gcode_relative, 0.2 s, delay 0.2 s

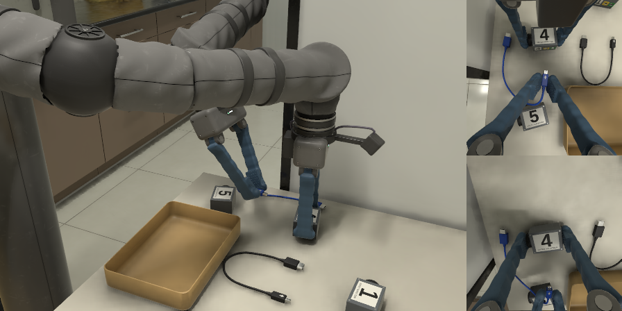R 590 107 28, 1 0 -100, 16 -99 0, 59. L 492 100 63, 48 -5 -87, -9 -100 1, 9. Camera 755 -544 476, -38 81 -45, 91 42 -1

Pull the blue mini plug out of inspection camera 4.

T1 G91 G1 X-7.5 Y-3.6 Z0.7 A0.5 B0.0 C13.0 S48.7
T2 G91 G1 X-35.3 Y-9.6 Z9.0 A-0.1 B0.3 C5.6 S0.3
